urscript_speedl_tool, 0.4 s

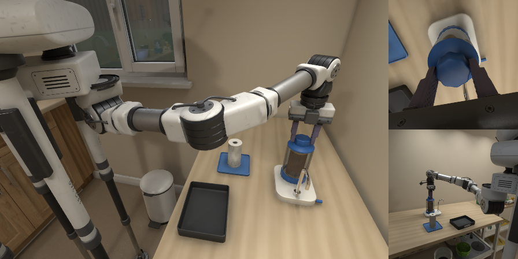R 330 363 530, 0 100 1, 94 1 -35, 46. Base. Camera 555, -3 50 86, 100 6 0

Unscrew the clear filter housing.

speedl(in_tool([0.000, 0.000, -0.001, -0.01, -0.01, -2.04]), a=5)
rq_move(176)
set_base([0.000, 0.000, 0.000])
